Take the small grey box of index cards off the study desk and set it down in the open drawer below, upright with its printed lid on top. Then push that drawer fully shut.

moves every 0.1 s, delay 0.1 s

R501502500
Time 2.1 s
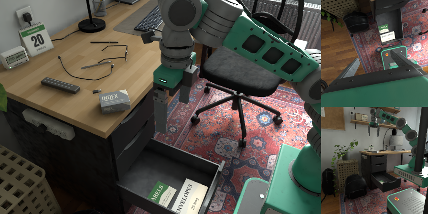C541 R508611371500600500548500587110e589588380

R497506509500500502500
R490512523500501505500
R482519539500502509500
R477523548500502512500
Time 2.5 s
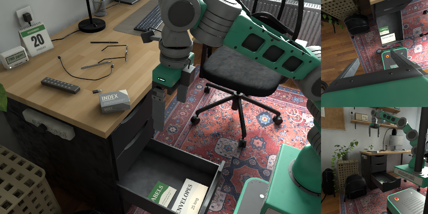C541 R506613376496600500549502587110e591587382

R475525553501501513500
R474526555503499514500
R474526555505495513500
R475525555507489513500
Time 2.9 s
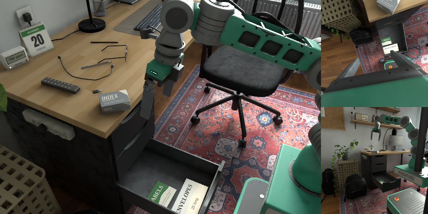C541 R496623396480598501548509587110e598584387

R476524555508484512500
R477522550508482511500
R478521545507481510500
R479521543506480510500
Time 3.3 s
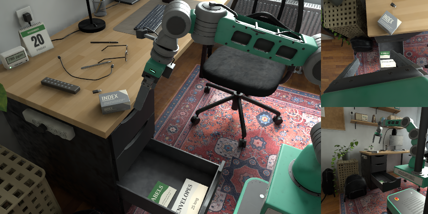C541 R487631415466594504528506596110e600584393

R480520541505480510500
R480520541504480510500
R479520542503479510500
R479522543502479510500
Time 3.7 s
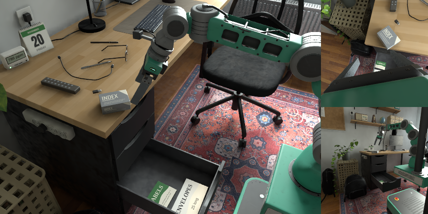C541 R479639431454589499502502600110e597587400

R478522545500481511500
R477523546498483513500
R479521543498486512500
R484517534498490510500
